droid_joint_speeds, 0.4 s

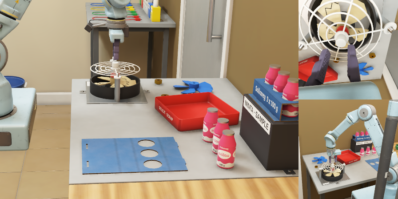R joints -24 29 14 110 -23 50 31, 448 268 137, 0 0 -100, 1 100 0, 35. Torso joints 516. Base. Camera 319 -1387 572, 14 93 -34, 99 -14 4

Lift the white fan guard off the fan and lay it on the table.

[-0.02, 0.10, -0.03, 0.06, 0.01, -0.19, 0.07, 0.51, 0.000, 0.000, 0.000, 0.000]
